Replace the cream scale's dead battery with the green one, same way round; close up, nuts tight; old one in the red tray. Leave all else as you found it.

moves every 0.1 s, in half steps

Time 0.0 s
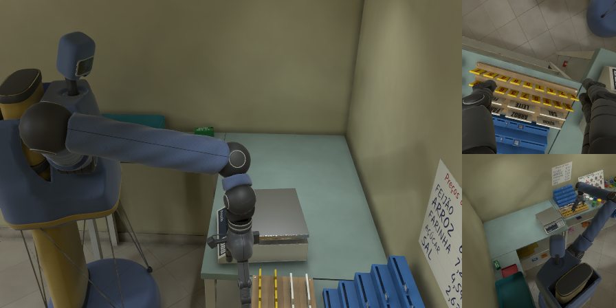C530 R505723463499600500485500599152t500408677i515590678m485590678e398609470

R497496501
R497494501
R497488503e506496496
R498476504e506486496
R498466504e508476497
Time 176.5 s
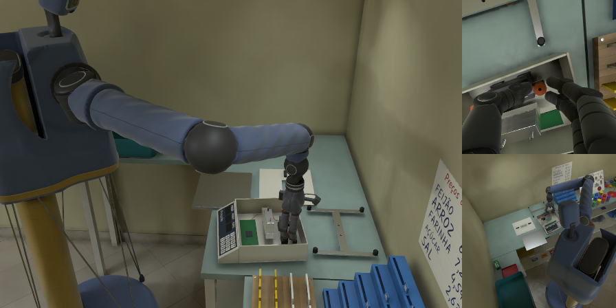C530 R551745540500600500464500407023t500476677i515522678m485522678e488619462

R497496501501496498500i500495500
R497496501500494500500m500496500
R497496501500492500500t500502499i500500499m500500499
R496498500500490500500t500506498i500497499m500497499
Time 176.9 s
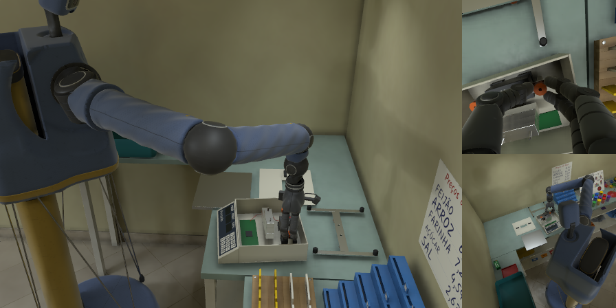C530 R551745540500600500468500405017t500479677i515518678m485520678e488619462

R496496500500488500500t500510496i500494498m500494498
R496496500500472500500t500511496i500493498m500493498
R496496500500442500500t500512496i500493498m500492498
R496496500498422499500t500512496e503494503
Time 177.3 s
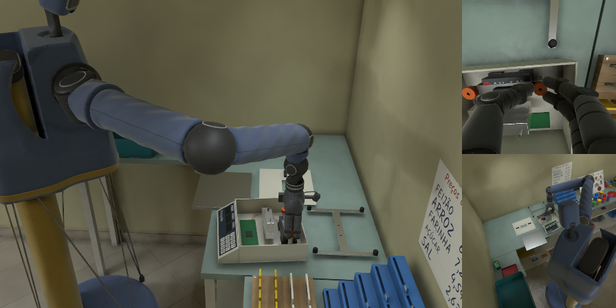C530 R551745540500600500498500400013t500480676i515515677m485517677e487619462

R496496500498414499500
R496496500500414500500
R496496498500414500500e500494500
R497494497500432500500
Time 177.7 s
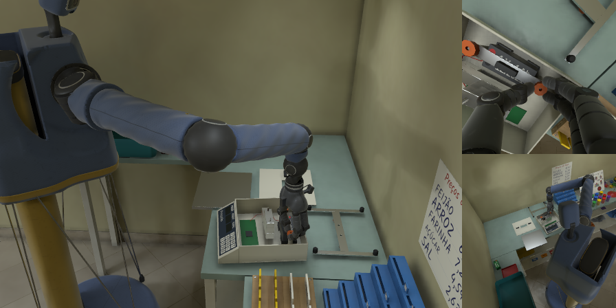C530 R551745540500600501556500417013t500481676i515515677m485518678e488617462

R496492498498466499500
hold
hold
R498496499500500500500
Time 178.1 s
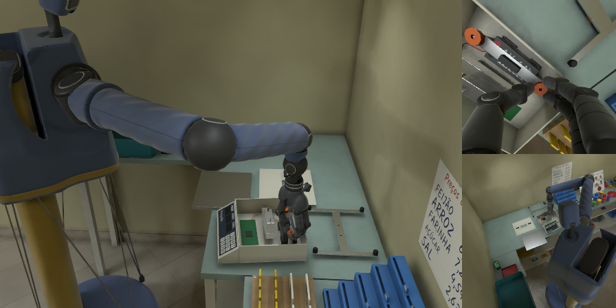C530 R551745540500600500563500422013t500481676i515515677m485518678e488617462

Rt500510496i500496498
Rt500509496
R498494499
R497490501t500510496
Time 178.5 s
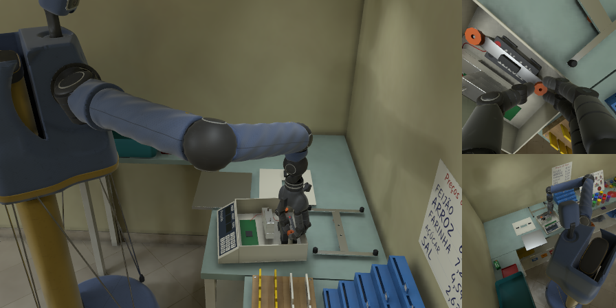C530 R551744540500600500563500422013t500481676i515515677m485518678e488617462

R497486503
R497482501t500511496i500495498m500492497
R497472501500502500500t500507498i500497500m500494498
R497458503500506500500i500497499
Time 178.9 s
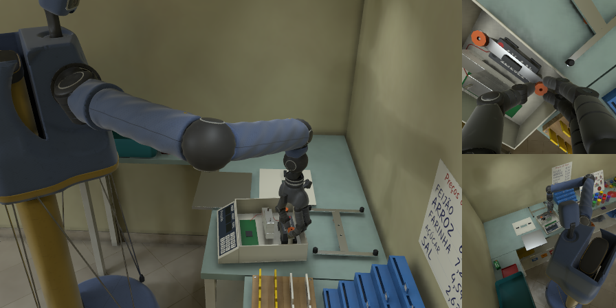C530 R551740540500600500562500421013t500481676i515516677m485519678e487616462

R495438511500516500500
R494420528500532500500e502476505
R494426554500548500500
R491456581499564502500t500509497i500495499m500492497
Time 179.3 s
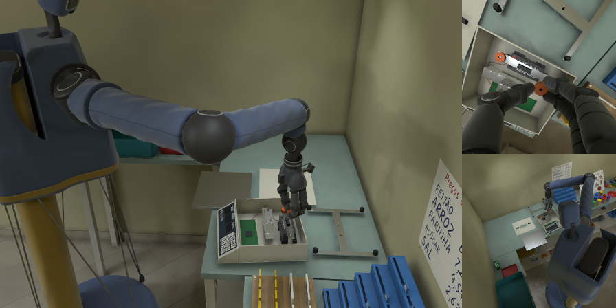C530 R550726548501600501538500408013t500481676i515516677m485518678e487612463

R491484594499572502500t500510496i500494498m500491497
R493494602499576502500e556486566
R491496601502576501500e552488566
R487496604503576499500e549490567
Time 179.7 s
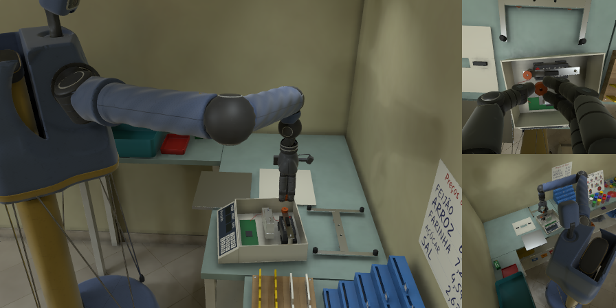C530 R548725569500600500484500401013t500482676i515516677m485518678e498608476

R486496603503578499500e548490571
R487496604502578501500
R491498605502578501500
R491502605502578501500
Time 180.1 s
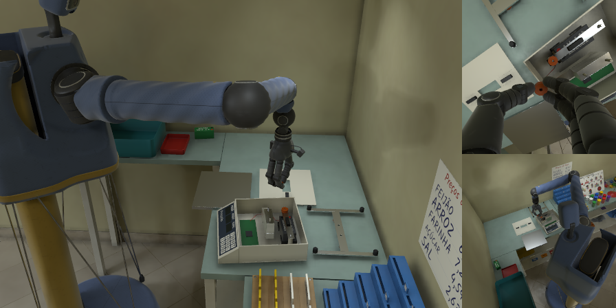C530 R546726591500600500433500426013t500482676i515516677m485518678e509606493

R490516603503578499500
R491542601500574500500e545524587
R490566587500562500500e541536586
R492580568503546499500e531548568
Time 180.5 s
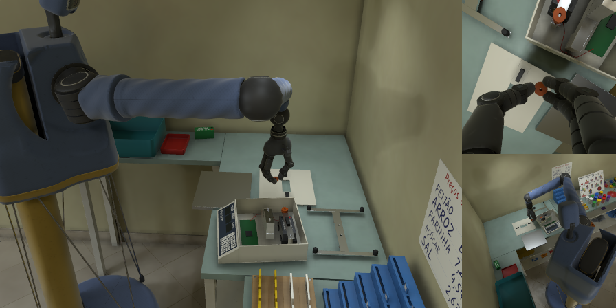C530 R544737611500600499406500467013t500482676i515516677m485518678e518610512

R493582545503534499500
R495574526503524499500
R498566514501516498500
R497554507501510498500
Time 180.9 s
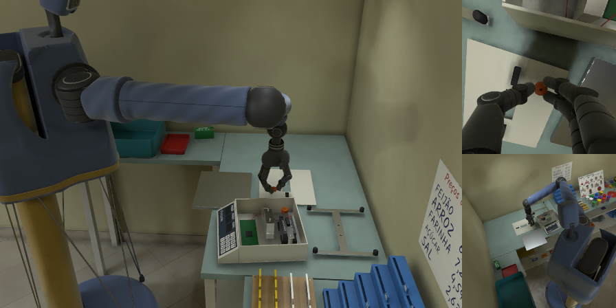C530 R544753617500600499402500482013t500482676i515516677m485518678e521620521

R497542503501508498500t500507498i500496499m500492497
R498530499t500506498m500493497
R498516499t500505498i500497499
Rm500494498
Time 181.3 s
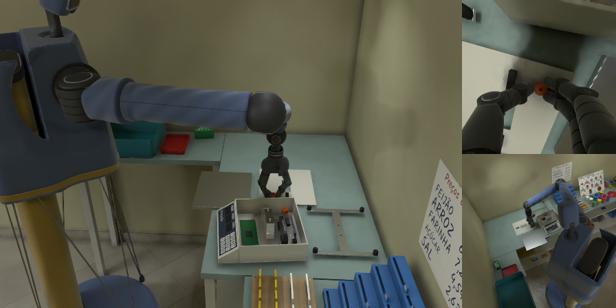C530 R544759617500600500401500485014t500481677i515516677m485518678e522625522

R497498501500502500500
R497498501t500507498
hold
Rt500503499i500498499m500497499
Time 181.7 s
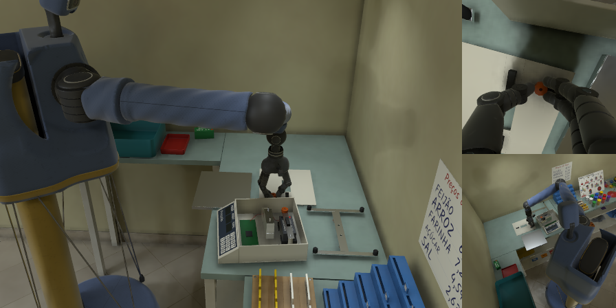C530 R544759617500600500401500486014t500481677i515516677m485518678e522625522

Rt500499500i500499500m500499500
R497496501t500498500i500501500m500501500
Rt500497500i500503500m500503500
Rt500497500i500505500m500504500
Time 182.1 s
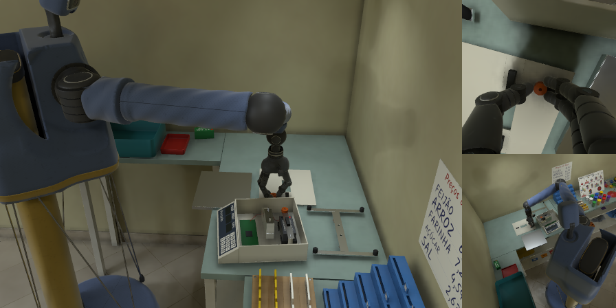C530 R544759617500600500401500486019t500478677i515518677m485521678e522625522

Rt500495500i500507500m500506500
Rm500503500
Rm500502500
Ri500502501
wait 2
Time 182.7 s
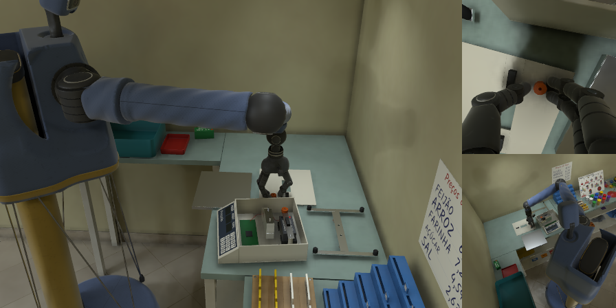C530 R544759617500600500401500486029t500474677i515525678m485525678e522625522

hold
R498484499500502500500e499492497
R498462499500506500500e498480495
R498436495500516500500e494470480
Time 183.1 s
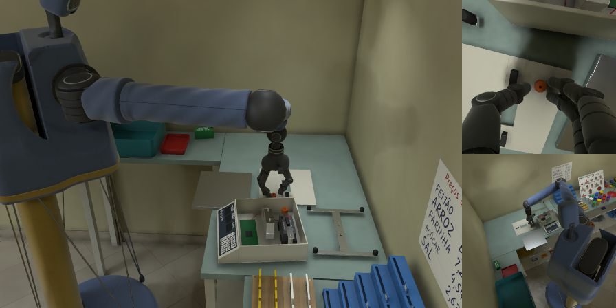C530 R544754617500600500401500489029t500474677i515525678m485525678e522623521

R497412486500530500500e489466471
R499404467500550500500e481468453
R504398447500572500500e473470432
R506412433502586501500e467476425
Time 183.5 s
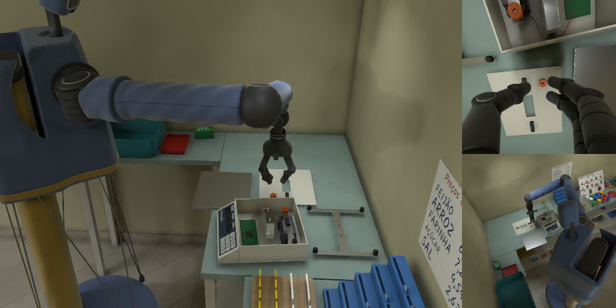C530 R545734608501600501405501531029t500474677i515525678m485525678e518615511

R504438425499596502500e469490432
R506464426499600502500e470504434
R505484428499600502500e471512437
R505494428499598502500e470496443
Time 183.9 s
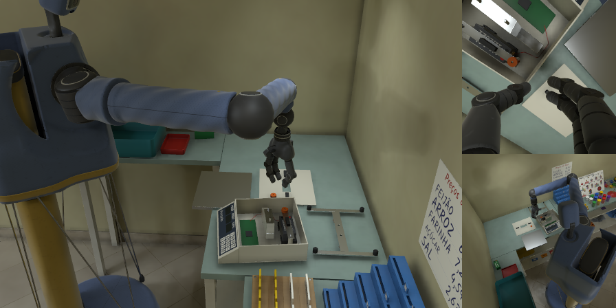C530 R547728592501600501450500586029t500474677i515525678m485525678e511614496

R504498432499596502500e471466457
R504496436500588500500e473474462
R505494443500580500500e475500458
R502504451500570500500e478512464
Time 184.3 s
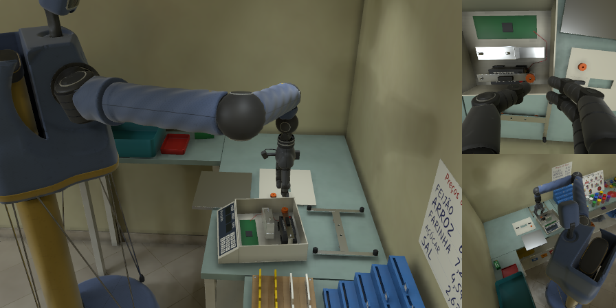C530 R548728579500600501510499600029t500474677i515525678m485525678e505610486

R502518461500560500500
R502528475500544500500
R501532487500526500500
R497528497500512500500
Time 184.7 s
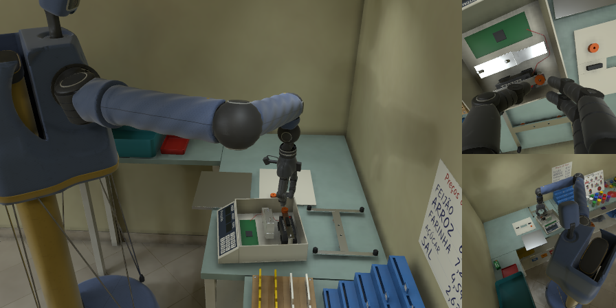C530 R549735574500600501537499593029t500474677i515525678m485525678e503614482

hold
R497500503
hold
hold
R497512501
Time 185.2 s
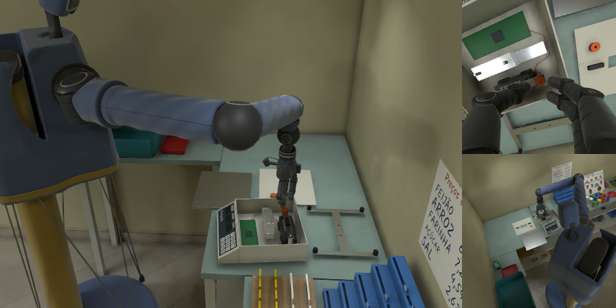C530 R549736574500600501538499593029t500474677i515525678m485525678e503615482

R497528501
R498536499
R499532502498502499500
R497526501
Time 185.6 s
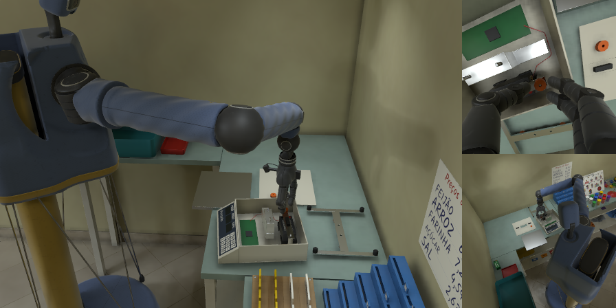C530 R549743574500600500538500592029t500474677i515525678m485525678e504618484

R497518501500500500500e504504506
hold
hold
R497498501
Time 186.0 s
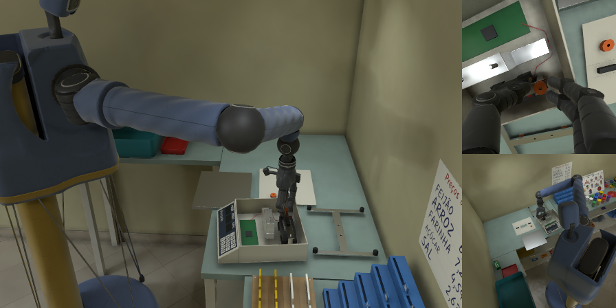C530 R549745574500600500538500592028t500474677i515525678m485525678e505618485

hold
Rt500505500i500495500m500496500
R497496501500498500500i500494500m500495500
R497496501500496500500t500505500i500494500m500495500
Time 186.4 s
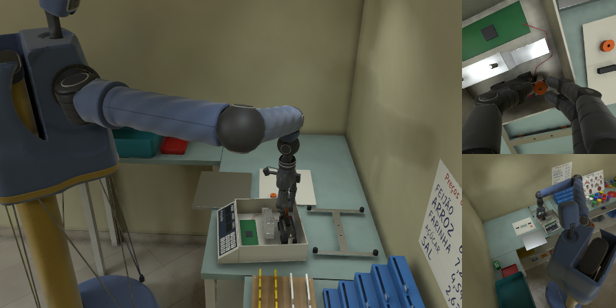C530 R549745574500600500537500593020t500478677i515520679m485521678e505618485

R497498501500494500500t500505500i500496500m500495500
R497498501501490498500t500504499i500496499m500497499
R497496501501488498500t500510496i500492497m500493497
R499498502500484500500t500514494i500489496m500490496
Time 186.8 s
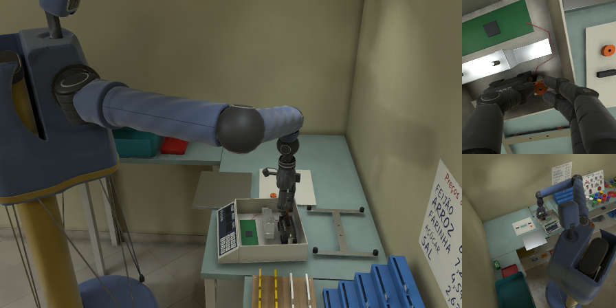C530 R549746574500600500530500595013t500481676i515516678m485518677e505618484

R499496502500466500500i500491497
R499496502500444500500t500513495i500491497m500491497
R499496502500422500500t500514494i500491496m500491497e505492509
R499496502498410499500
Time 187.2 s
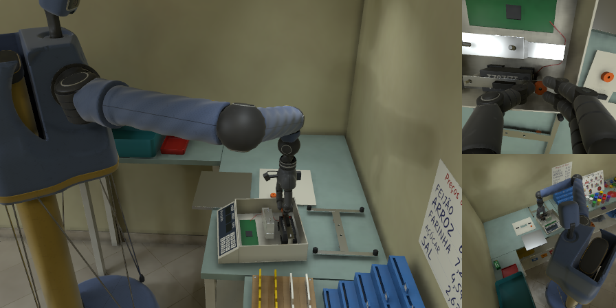C530 R549746574500600500485500599012t500482676i515515677m485517677e505617485

R498496504499402497500
R498496504501400498500e500488504
R498496504500410500500
R498496504500448500500t500515494i500490497m500491497
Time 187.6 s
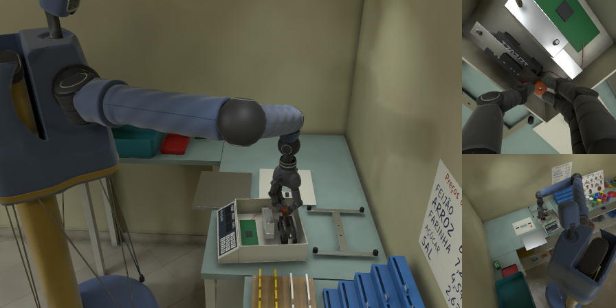C530 R550746574500600500428500569012t500482676i515515677m485517677e505614486

hold
R497496503
Rt500514494i500491496
Rt500509497i500494498m500494498
R497494503500502500500t500502499i500499499m500499499
R497490503500506500500t500499500i500501500m500501500
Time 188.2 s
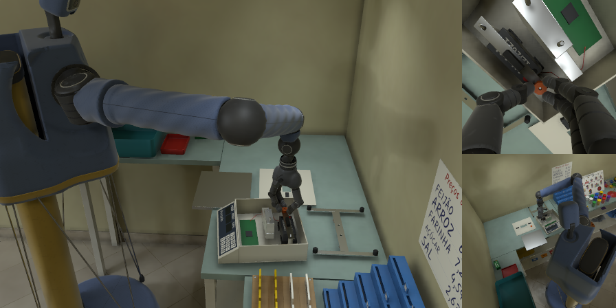C530 R550745574500600500427500568014t500480676i515516678m485517677e505614486

R497490503500508500500t500498500i500502500m500502500
R497488501500520500500t500497500i500504500m500504500
R496492500500552500500i500503500m500503500
R496496500500582500500i500504500e500514496
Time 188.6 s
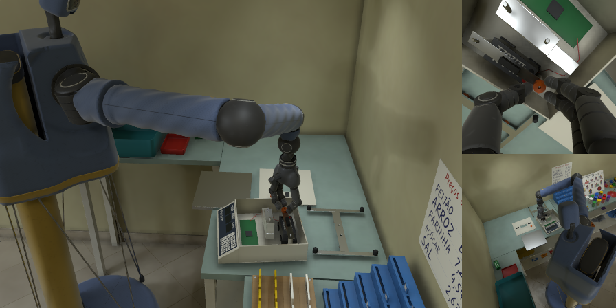C530 R550744574500600500448500585020t500477676i515519678m485521677e505615485

R496498500500594500500t500499500i500503500m500502500
R496498498500594500500t500499500i500503500m500502501e499510497
R496498500500596500500
R495496502500596500500
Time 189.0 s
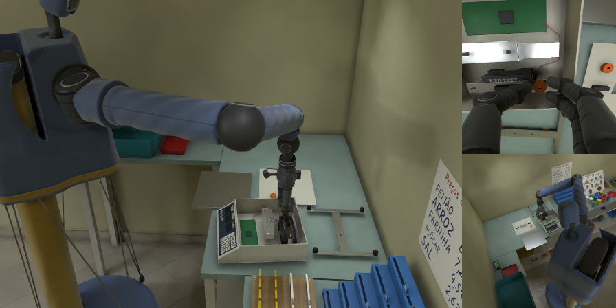C530 R549744574500600500515500599024t500476676i515522678m485523678e505617485

R495500502500596500500t500499500e501514498
R496502500500584500500
R497500501500548500500
R497500501500516500500
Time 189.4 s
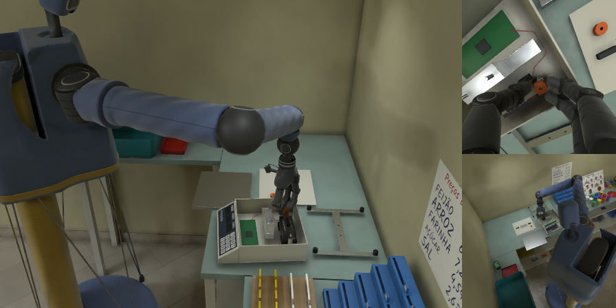C530 R549745574500600500559500581025t500476676i515523678m485523678e505619484

hold
R497496501
Rt500504500i500496500m500495500
R497496501501496498500
R497496501501494498500t500504500m500495500
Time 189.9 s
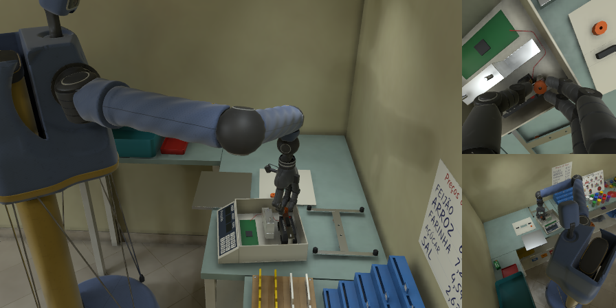C530 R549745574500600500559500581019t500478676i515520678m485520678e505619484

R497496501500492500500t500501500i500500501m500499500
R499496502500492500500t500503499i500498500m500497499
R499496502500488500500t500505498i500497499m500496498
R497496501500484500500t500504499
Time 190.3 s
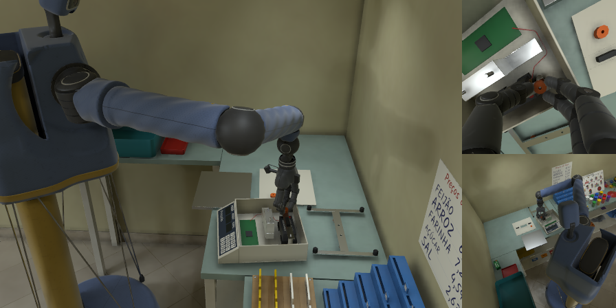C530 R549745574500600500553500585016t500480676i515518678m485518678e505619484

R497496501500478500500t500505499i500497499
R497496501500466500500e501494503
R499496502500440500500t500505498m500497499
R499496502500416500500t500506498i500497499m500495499e502490505
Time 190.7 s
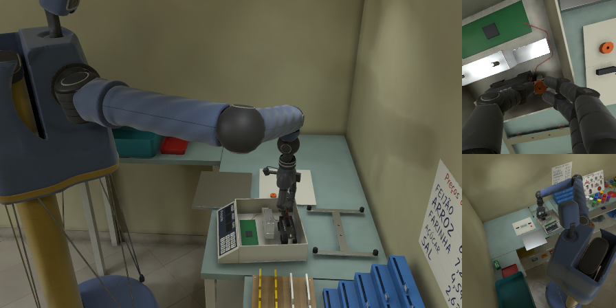C530 R549745574500600500528500596014t500481676i515517677m485517677e505618484

R499498502498404499500t500508497i500496499m500495499
R499496502499402497500t500509497i500495499m500494499
R499496502500402500500t500510496i500495498m500494498e502490505
R499498502500402500500t500510496i500494498m500494498
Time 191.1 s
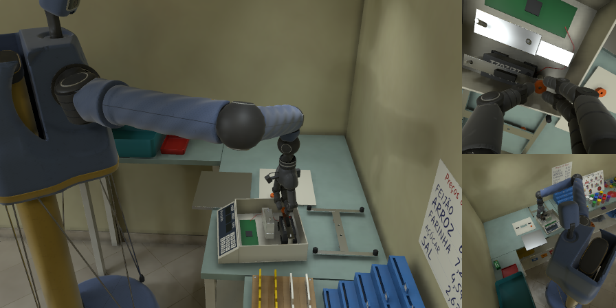C530 R550745574500600500459500591012t500481676i515516677m485516678e505615485

R498498504498402499500t500511496i500493498m500493498e505488509
R498498504498404499500t500507498i500496499m500496499
R498498504500404500500t500505499i500498500m500498500e505490509
R497498503500402500500t500504499m500499500
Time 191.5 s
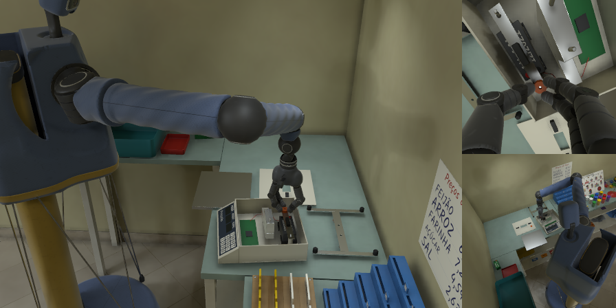C530 R550745575500600500409500542011t500482676i515516677m485515677e506612487

R497498503501402498500e503490508
R497500503499402497500i500498499
R497500503498404499500e504486511
R497500503498402499500
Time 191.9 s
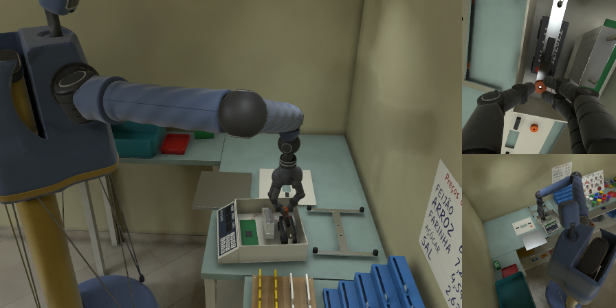C530 R550745575500600500404500471012t500482676i515517678m485516678e506609488

R496498505500402500500t500504499m500499500
R495498502500400500500e503490508
R495500502500398500500
R495500502498398499500t500503499e504484511
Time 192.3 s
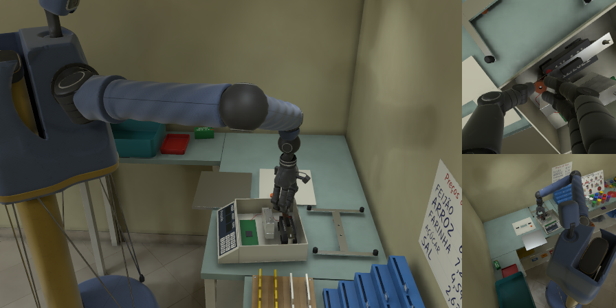C530 R550745575500600500448500415012t500482676i515517678m485516678e507606490

R495500502498400499500t500502499i500498500m500499500
R496500500500398500500e502484510
R496500500500398500500i500498499
R496500500501400498500
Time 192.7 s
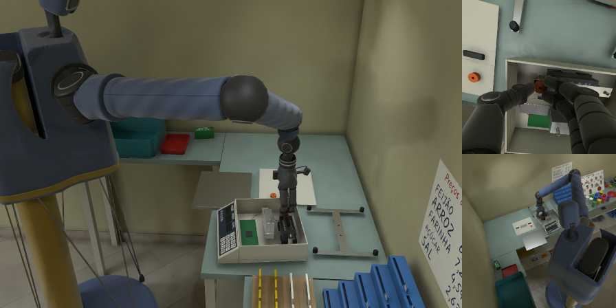C530 R549744575500600500520500402013t500482676i515517678m485516678e507602492

R496500500501400498500e502486510
R496500500500424500500t500504499i500497499m500498499
R497500501498462499500
hold
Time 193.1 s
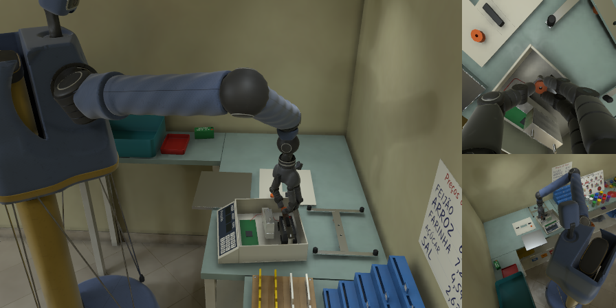C530 R549745575500600500566500425012t500482676i515517677m485516678e507599494

R497500501500500500500
hold
hold
Rt500502500i500498500m500499500
